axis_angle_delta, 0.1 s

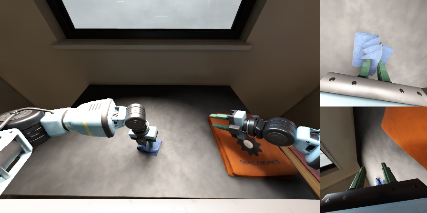R 491 -261 927, 60 60 -53, -36 -38 -85, 45. L 415 57 841, -2 -14 -99, -18 -97 15, 20. Base. Head 0 46. Camera 181 0 1343, 70 0 -72, 0 -100 0

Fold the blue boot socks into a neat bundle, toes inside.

right position: 0.0 0.0 0.0; rotation: -0.83 0.56 -0.03 0.1
left position: -0.1 -0.2 -0.1; rotation: -0.93 -0.35 0.13 0.2; gripper: 3.0
base: 0.0 0.0 0.0
head: -0.1 0.0
